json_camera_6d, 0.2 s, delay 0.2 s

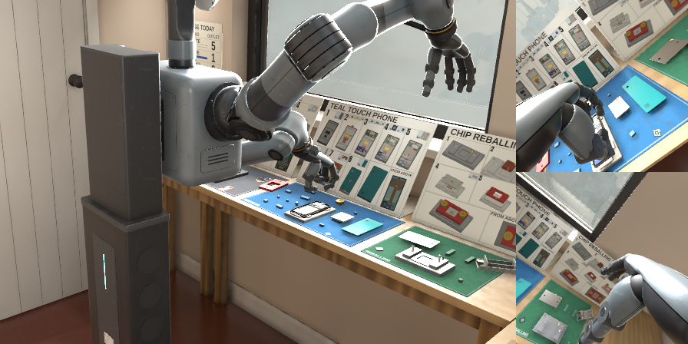R 415 -189 1324, -2 95 32, 75 -20 63, 96, tips 17 -13 122, 29 106 123, 6 107 125, -18 107 121. L 171 52 1637, -2 95 32, -77 19 -61, 11, tips 18 -27 107, 26 -66 109, 6 -44 75, -13 -40 67. Base. Camera 667, 3 -95 -32
{"right": {"position": [0.415, -0.189, 1.324], "rotation": [-0.664, -0.257, 0.703, 0.748, -0.198, 0.634], "gripper": 0.096, "thumb": [0.017, -0.013, 0.122], "index": [0.029, 0.106, 0.123], "middle": [0.006, 0.107, 0.125], "ring": [-0.018, 0.107, 0.121]}, "left": {"position": [0.171, 0.052, 1.637], "rotation": [0.633, 0.261, -0.728, -0.773, 0.187, -0.606], "gripper": 0.011, "thumb": [0.018, -0.027, 0.107], "index": [0.026, -0.066, 0.109], "middle": [0.006, -0.044, 0.075], "ring": [-0.013, -0.040, 0.067]}, "base": [0.000, 0.000, 0.000]}

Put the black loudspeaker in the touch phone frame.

{"right": {"position": [0.415, -0.189, 1.324], "rotation": [-0.664, -0.257, 0.702, 0.747, -0.197, 0.634], "gripper": 0.096, "thumb": [0.017, -0.013, 0.122], "index": [0.029, 0.106, 0.124], "middle": [0.006, 0.107, 0.125], "ring": [-0.018, 0.107, 0.121]}, "left": {"position": [0.243, 0.069, 1.568], "rotation": [0.399, 0.308, -0.864, -0.917, 0.108, -0.385], "gripper": 0.012, "thumb": [0.018, -0.027, 0.107], "index": [0.026, -0.066, 0.109], "middle": [0.006, -0.044, 0.074], "ring": [-0.013, -0.041, 0.066]}, "base": [0.000, 0.000, 0.000]}
